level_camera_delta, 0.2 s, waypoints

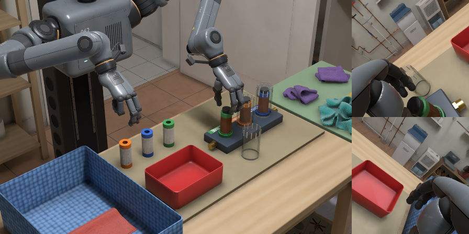R -153 919 1449, 0 100 -1, 65 0 -76, 66, tips 17 5 124, 27 87 125, 6 88 124, -13 40 67. L 159 1003 1630, -1 100 0, -68 0 73, 46, tips 17 -15 124, 26 -78 125, 6 -77 125, -13 -40 66. Base. Camera 1990, 0 54 84, 100 1 0

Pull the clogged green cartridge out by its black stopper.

Rt500500500i500500500m500500500r500500500 L500505500500500500492t500497499i500503499m500502500r500500500 B500500500
